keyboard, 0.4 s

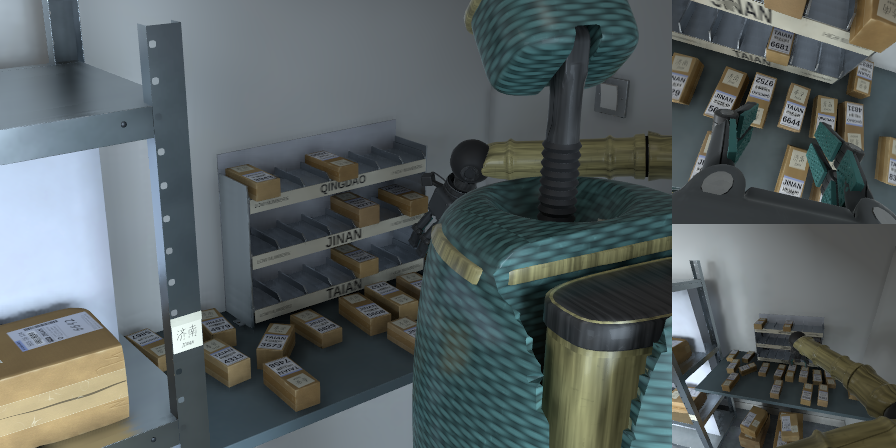R 203 731 1827, -26 88 39, 83 0 56, 74. Base. Camera 910, 0 35 94, 100 1 0

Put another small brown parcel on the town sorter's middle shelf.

> d68 f33 s48 e2
